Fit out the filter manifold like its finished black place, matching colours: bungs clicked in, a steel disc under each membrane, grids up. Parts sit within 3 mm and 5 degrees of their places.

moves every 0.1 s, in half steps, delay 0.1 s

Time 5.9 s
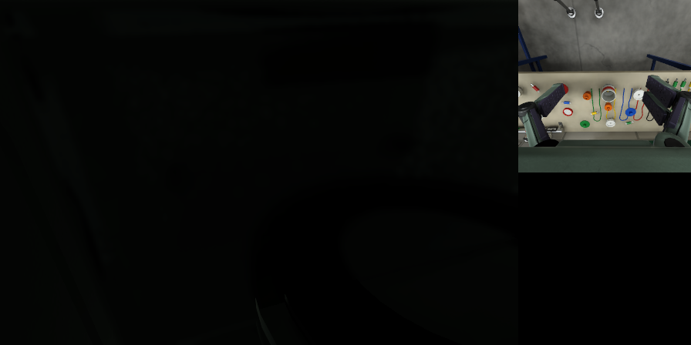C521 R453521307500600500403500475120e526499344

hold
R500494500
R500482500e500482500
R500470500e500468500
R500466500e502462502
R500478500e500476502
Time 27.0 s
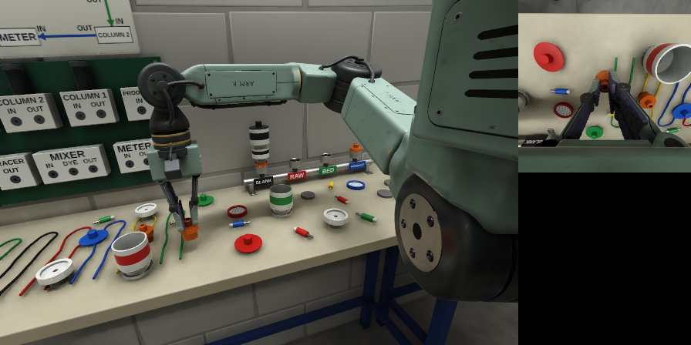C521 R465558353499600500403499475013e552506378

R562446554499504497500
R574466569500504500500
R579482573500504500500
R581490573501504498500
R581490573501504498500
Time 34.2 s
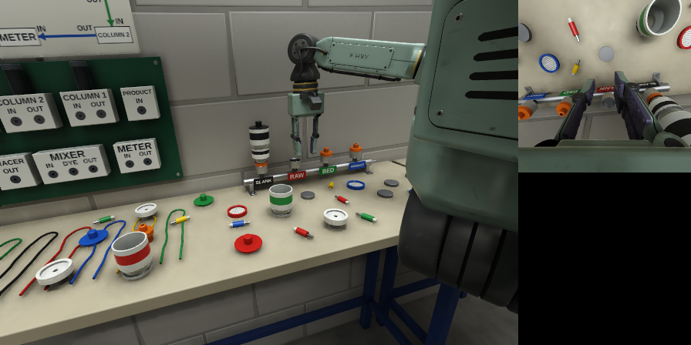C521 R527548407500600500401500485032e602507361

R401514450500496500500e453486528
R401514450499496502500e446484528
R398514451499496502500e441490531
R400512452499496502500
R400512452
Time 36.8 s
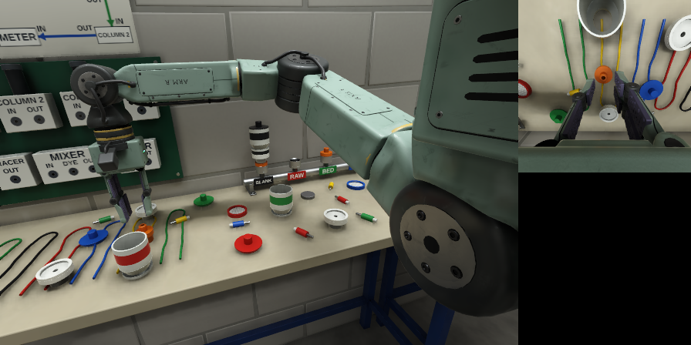C521 R434560360500600500403500474032e523504373

R504536501
R500536500
R500530500
R500520500
R500510500
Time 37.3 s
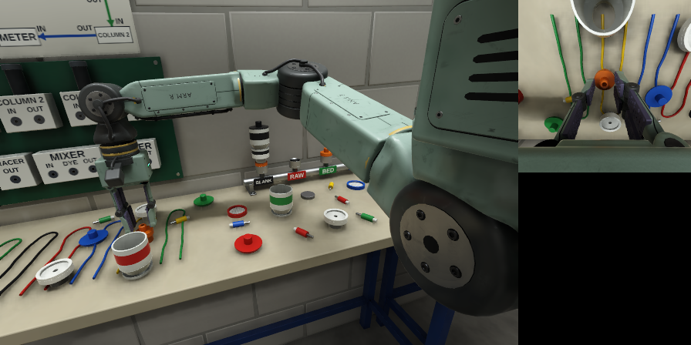C521 R434569360501600500403500474032e523508374

hold
hold
R500500500500500500475
hold
hold
hold
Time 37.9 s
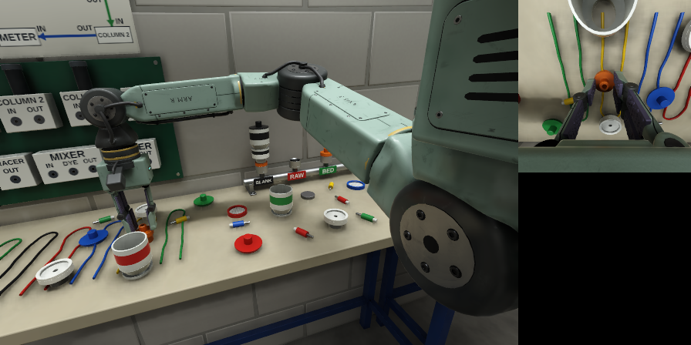C521 R434570360500600500403500474022e523508374

hold
hold
hold
hold
hold
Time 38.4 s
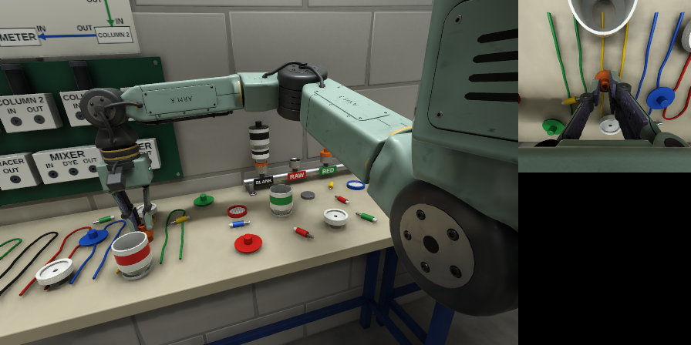C521 R434570360500600500403500474014e523508374

hold
hold
hold
R502496501
R509482505
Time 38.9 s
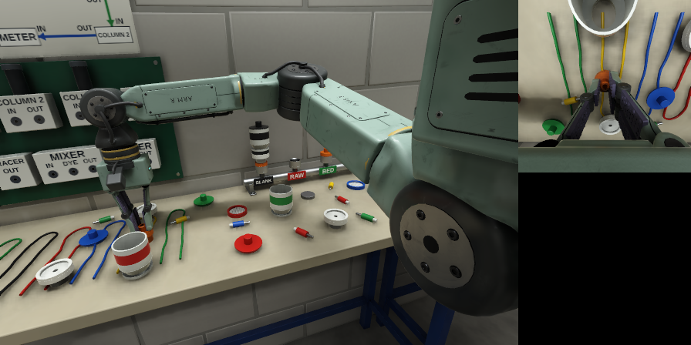C521 R434569360500600500403500474013e523508374

R520466511
R544456525
R571454539
R591456549
R594462553
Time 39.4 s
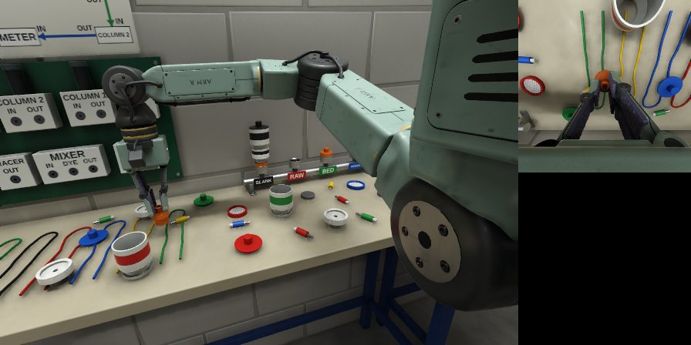C521 R448559368500600500403500474013e538503376

R596466553
R598466554
R598466554
R598466554
R597468551e584492482
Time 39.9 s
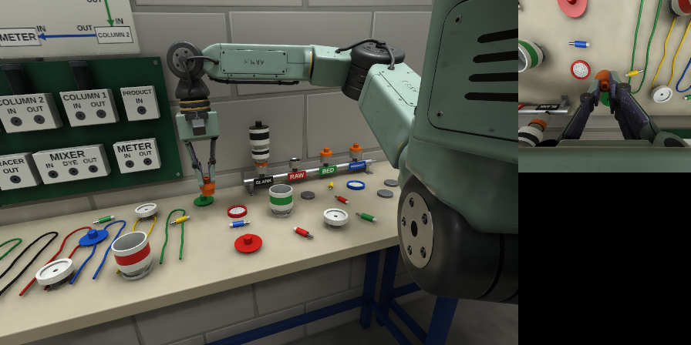C521 R473550382500600500403500474013e563501375

R598468554e581492479
R598466554e577496477
R598466554500500500500e572500475
R597468556
R595468557
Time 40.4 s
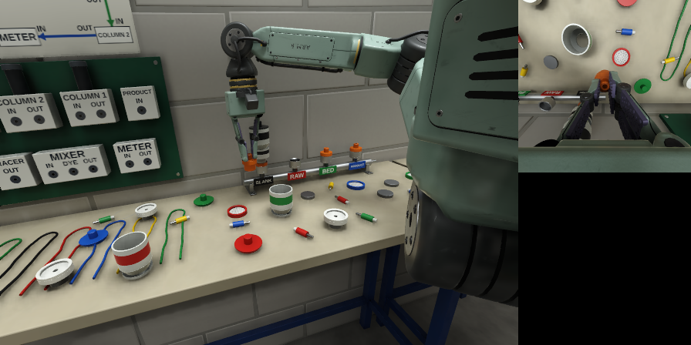C521 R499541396499600500403499474013e583501369

R594466559
R593466563
R587468569
R580470575
R561486588
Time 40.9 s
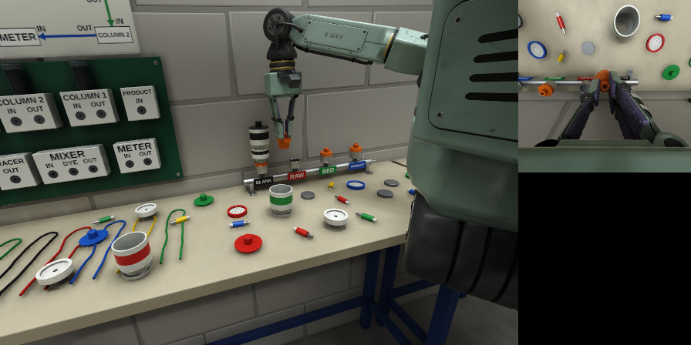C521 R522533414499600499403499474013e592502365

R539508591
R516540566
R504560537
R499554515
R499534504
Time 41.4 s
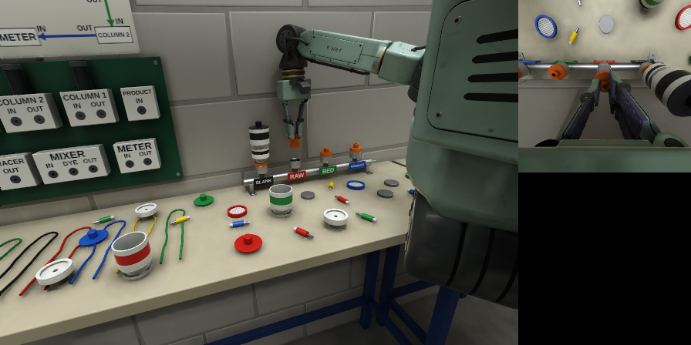C521 R527541428500600500403500474013e589507368

R498516499
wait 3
R500500500
hold
hold
R499516502
R501530503
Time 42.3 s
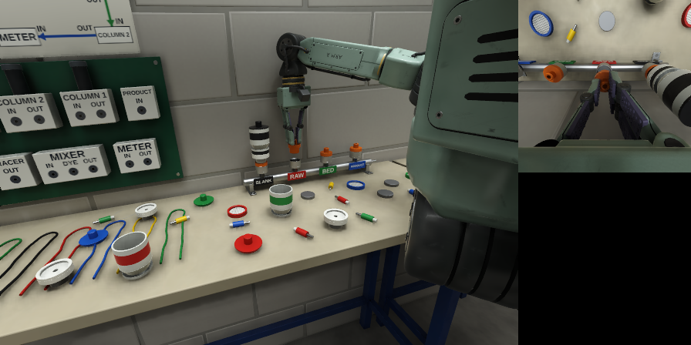C521 R527544428500600500403500474013e590508369

R501534503
R502528501
R500524500
R500522500
R499524502
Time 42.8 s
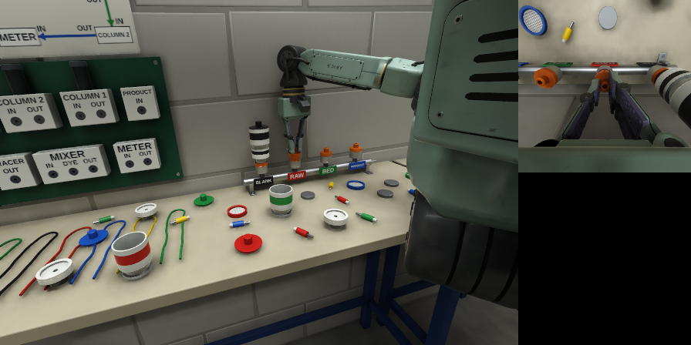C521 R527551428500600500403500474013e592512369

R499528502
R499534502
R499534502
R499542502
R499548502
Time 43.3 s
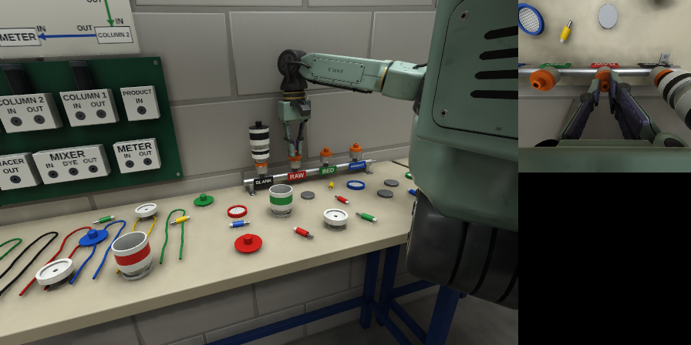C521 R527553428500600501403500475014e592513369

hold
hold
R499528504
R499516504
R499506502
R499498502
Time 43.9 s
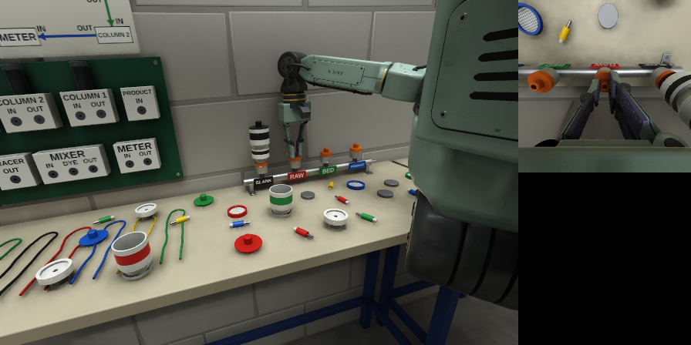C521 R527554428500600500403500475013e592513369

R499496502
hold
hold
R499496502500500500518
hold
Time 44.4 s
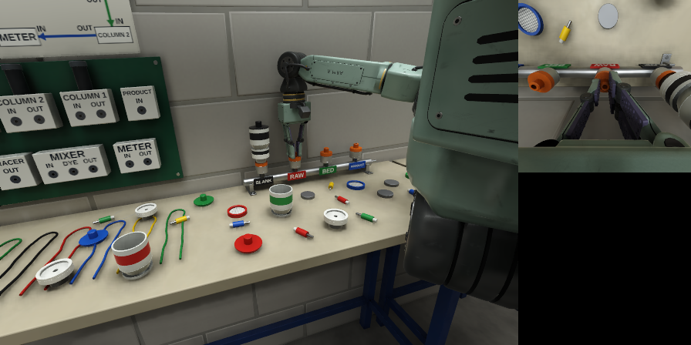C521 R527554428500600500403500475015e592513369

hold
hold
R498500499
hold
hold
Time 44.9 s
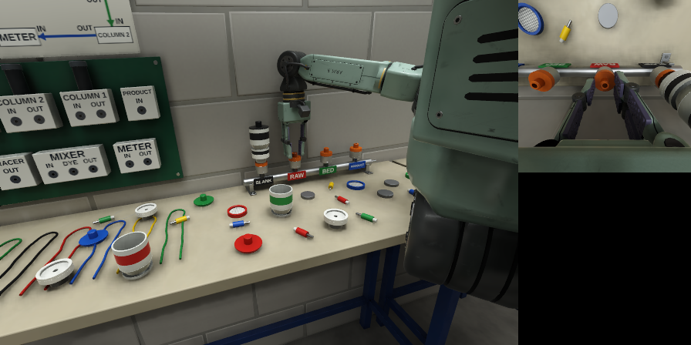C521 R527554428500600500403500475032e592513369

hold
R502482494500498500534
R503464484
R510462453500500500500e525472477
R516474421
R523494400
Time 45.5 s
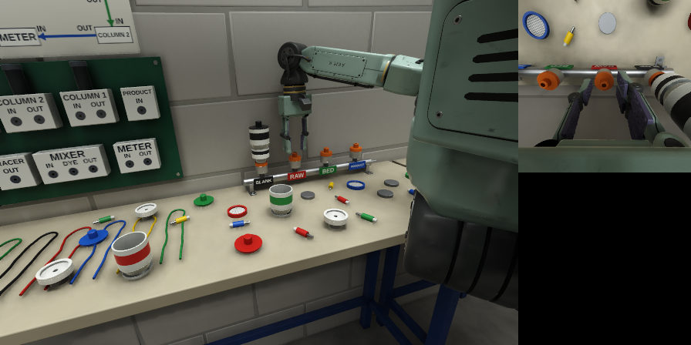C521 R528548422500600500403500474048e597508364

R524510392
R522522389
R522524389
R521526387
R523526387
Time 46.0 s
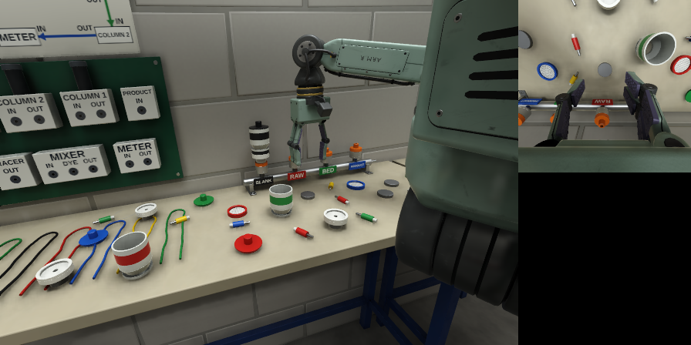C521 R534551394500600501403500474066e614511351

R523528387
R522530391
R518536409e537516453
R513540435e527516465
R507536460
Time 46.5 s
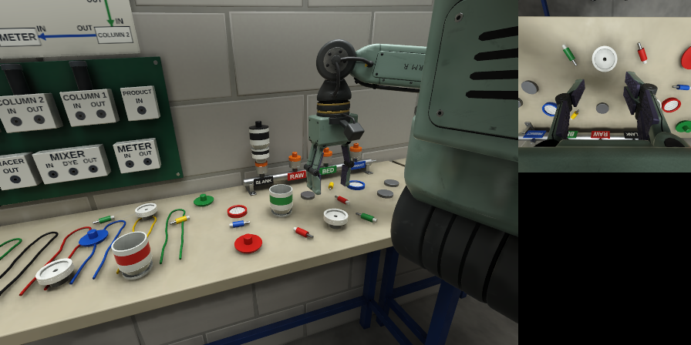C521 R540559368500600501403500474066e625515339

R502526482
R500514494
hold
hold
hold
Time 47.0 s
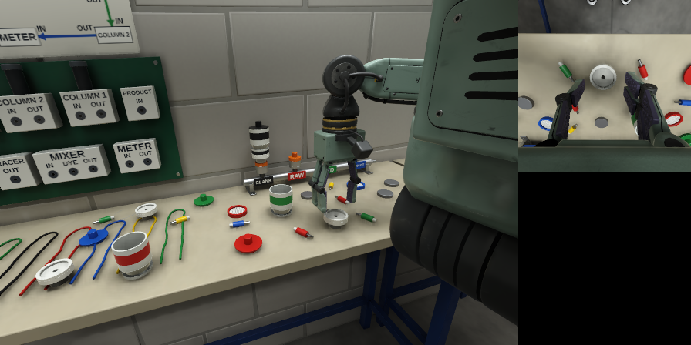C521 R540564364500600500403500474066e626517338

hold
R502512501
R504526501
R504536501
R502536501
R500528500
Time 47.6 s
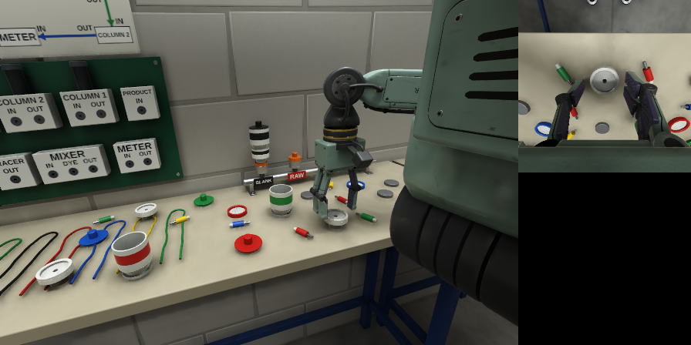C521 R541570365500600500403500474066e627520338

R500520500
R500510500
hold
hold
R500500500500500500480
hold
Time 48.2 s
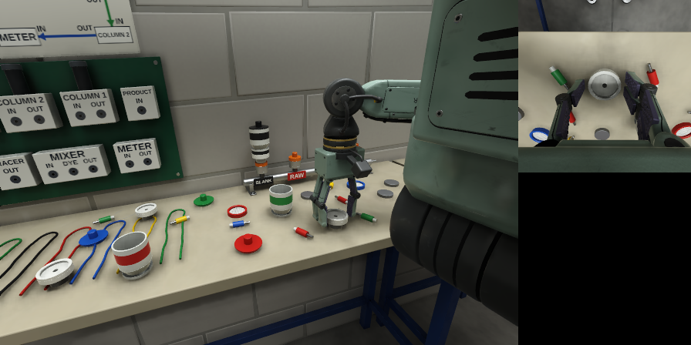C521 R541573365500600500403500474066e627521338

hold
hold
hold
hold
hold
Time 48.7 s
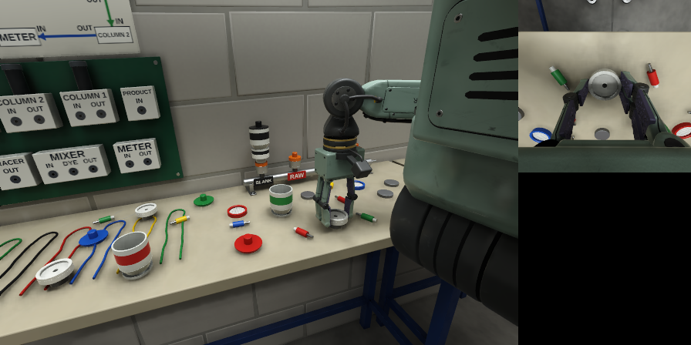C521 R541573365500600500403500474050e627521338

R500500500500500500495
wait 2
R500496500
R504482508
R509468518
R521456543500506500500
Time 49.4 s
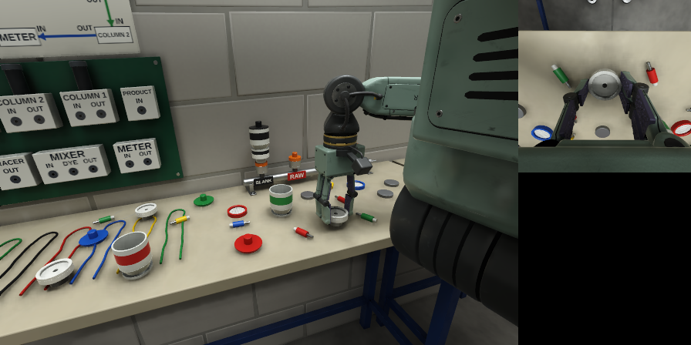C521 R542569366500600500403500474050e627520337

R533452566500512500500
R544456582500514500500e498460487
R547460592500516500500e492442487
R549462594503516499500
R550464597503516499500
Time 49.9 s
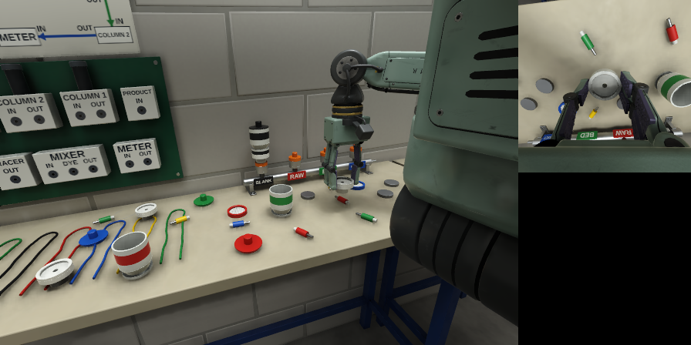C521 R552558387499600499401499486050e625511336

R550466595503516499500
R549466594501518498500
R550464597503518499500
R548466596503516499500
R550466595503516499500
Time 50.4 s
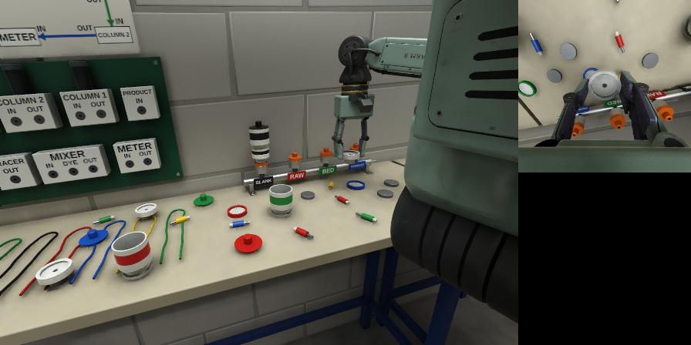C521 R565549412499600499400499501050e619508343

R548464596501516498500
R550464597501518498500
R547470594503516499500
R542478582503514499500
R533486566503510499500
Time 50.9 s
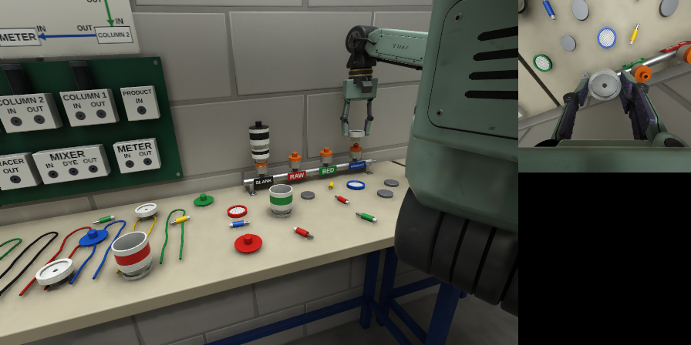C521 R577540436499600499401499516050e607506355

R521496543503506497500
R511504525
R504506512
hold
R500502500
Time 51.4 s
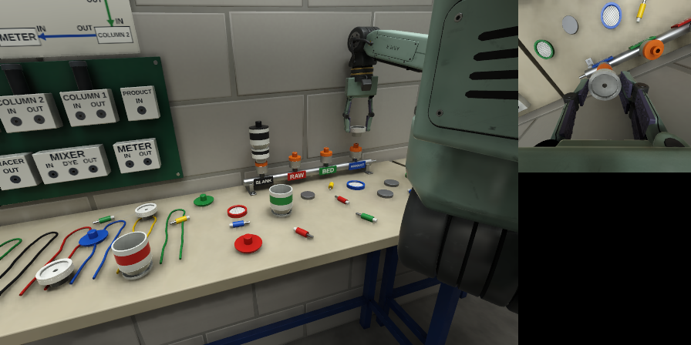C521 R580541443500600500402500518050e603506359

hold
hold
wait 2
R500514500
R500528500
R500532500
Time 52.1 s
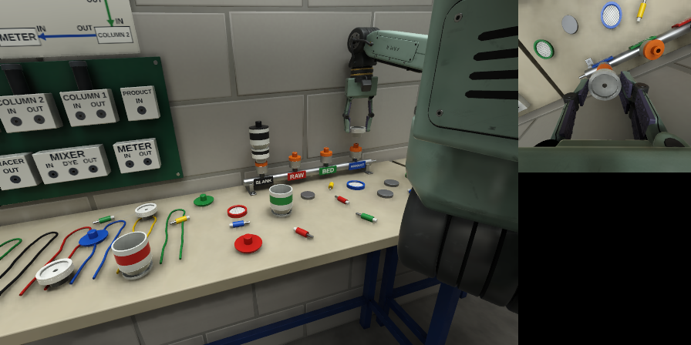C521 R580542442500600500402500518050e604507359

R498526499
R499520497
R500518500
R500518500
R500516500
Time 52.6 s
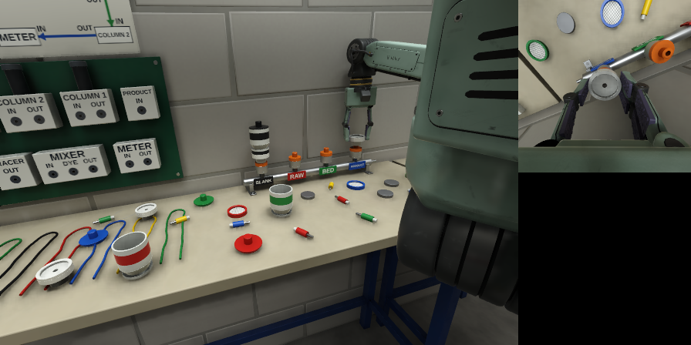C521 R580549442500600500402500518050e606510358

R500510500
hold
hold
R500502500500500500516
hold
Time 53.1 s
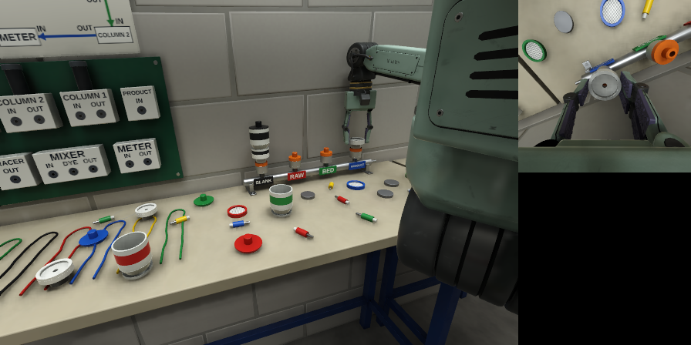C521 R580550442500600500402500518051e606510358

hold
hold
hold
hold
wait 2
R498480499
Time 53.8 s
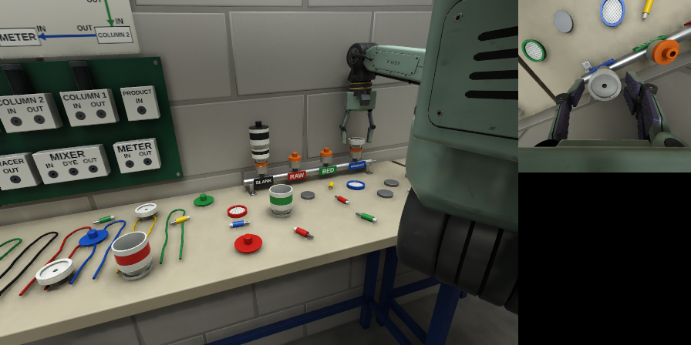C521 R580550442500600500402500518066e607510358

R493460496
R473442480500498500500
R453440465500494500500
R431460449500492500500
R415488440498492499500
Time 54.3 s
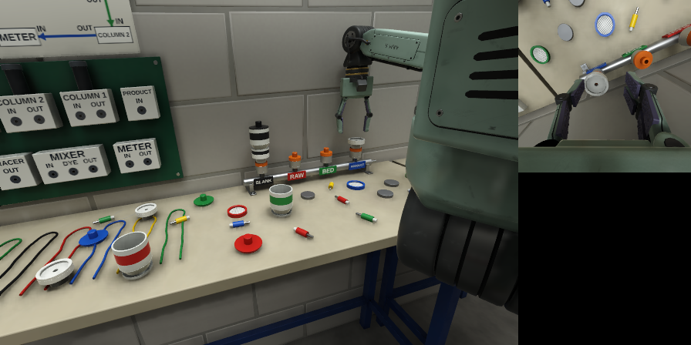C521 R571538436500600501401500515066e606504356

R407510433497492501500
R405516432497492501500e508494490
R408520433499492502500
R408520433499490502500
R404520434499490502500
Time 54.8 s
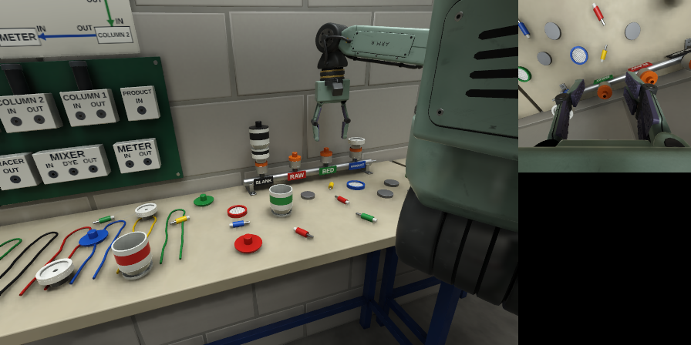C521 R548542418500600501400500507066e608503354

R403520436497492501500
R401520437497492501500
R401518442497492501500
R400518447499492502500
R396520451499490502500e449490532
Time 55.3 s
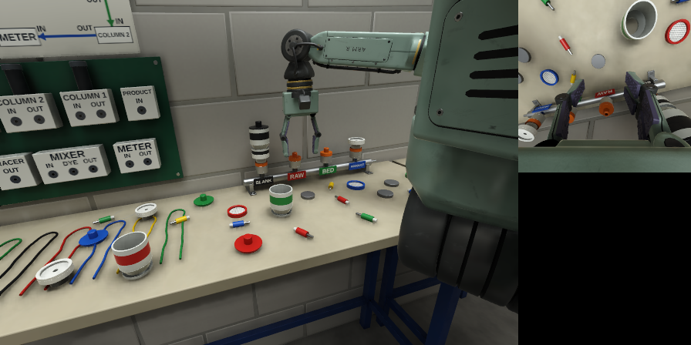C521 R522547402500600500400500500066e600502360

R396520457500490500500
R393518462500492500500
R391518466499492502500
R389520471499492502500
R389520478499492502500
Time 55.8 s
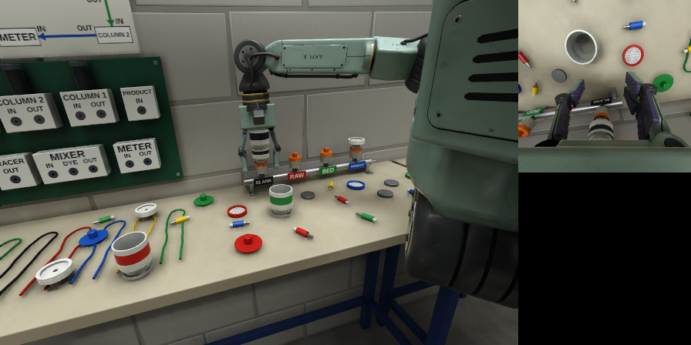C521 R495552392501600500400501492066e581500369

R388518481499492502500e405528544
R387518485499490502500e399536542
R386520489499490502500
R386520493502492501500
R387518496502492501500
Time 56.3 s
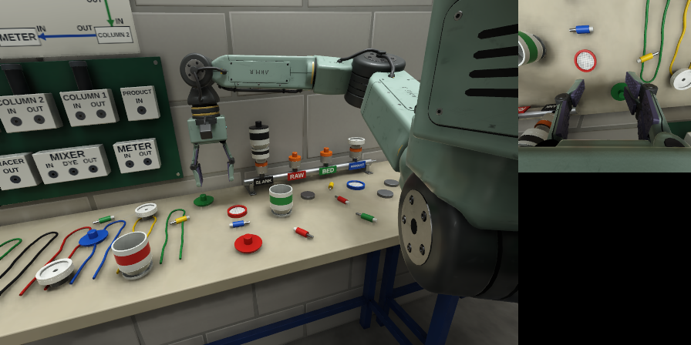C521 R465557389500600499401500485066e554506378

R387518496502492501500
R389518497501492503500
R389518497501492503500
R389518499501490503500
R403516499502492501500
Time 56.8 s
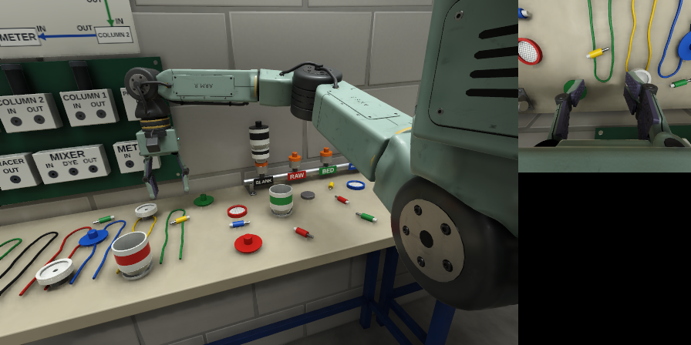C521 R436561387500600499403500477066e525510376

R420512499502494501500
R445508501
R468504502
R487502502
hold
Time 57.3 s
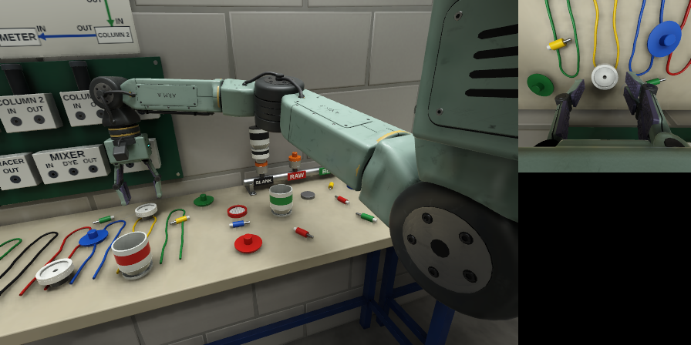C521 R423564386500600500403500474066e511513371

hold
hold
hold
R502512501
R502526501
R502536501
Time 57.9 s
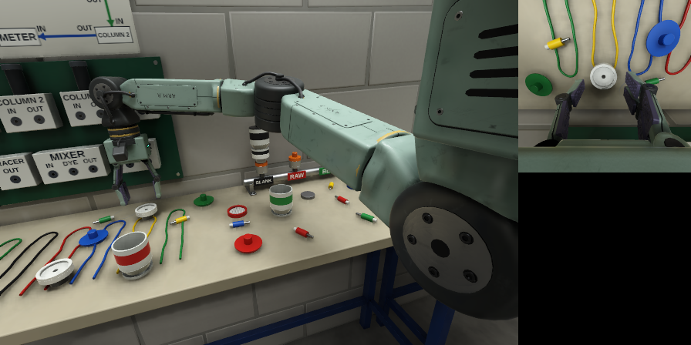C521 R423565386500600500403500474066e512514372

R502536501
R500530500
R500520500
hold
hold
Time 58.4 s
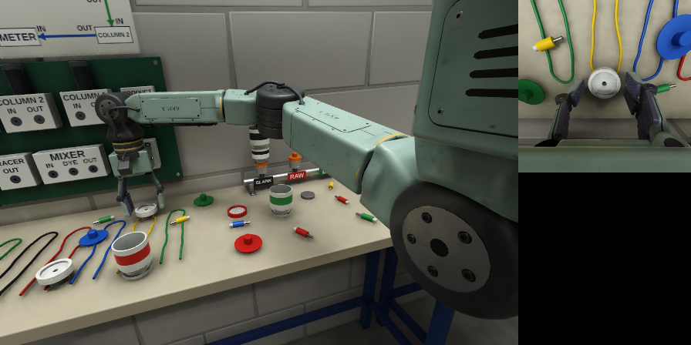C521 R424572387500600500403500474066e513517373

R500500500
hold
R500500500500500500480
hold
hold
hold
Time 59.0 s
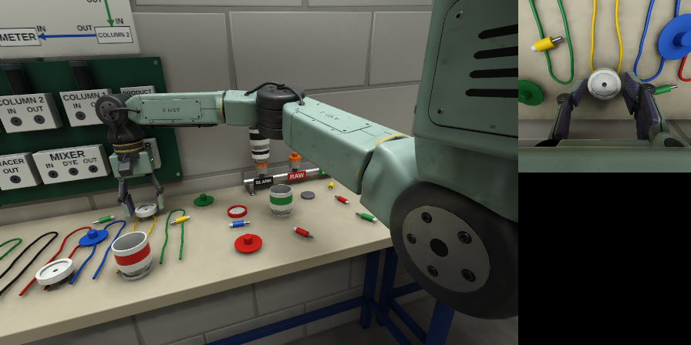C521 R424573387500600500403500474056e513517373

hold
hold
hold
R500500500500500500495
hold
